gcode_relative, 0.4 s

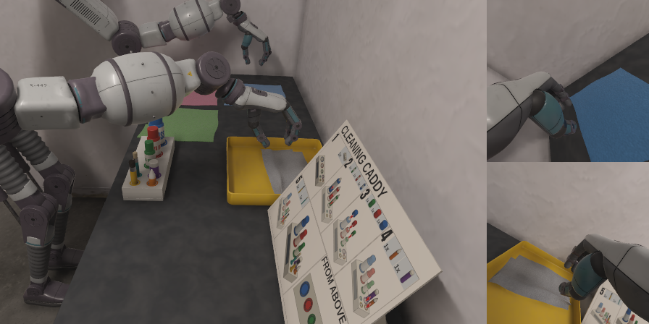R 862 -315 142, 31 0 -95, 95 -2 31, 38, tips 22 29 153, 30 87 155, 6 87 155. L 854 425 117, 0 1 -100, -100 0 0, 37, tips 21 -29 153, 30 -86 155, 6 -87 155. Base. Camera 716 -1167 611, 6 84 -54, 100 -4 6

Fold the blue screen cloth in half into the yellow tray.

T1 G91 G1 X-1.4 Y68.6 Z-0.7 A0.3 B2.5 C0.0 S37.7
T2 G91 G1 X0.3 Y-0.8 Z-10.7 A0.0 B0.1 C-0.5 S37.4
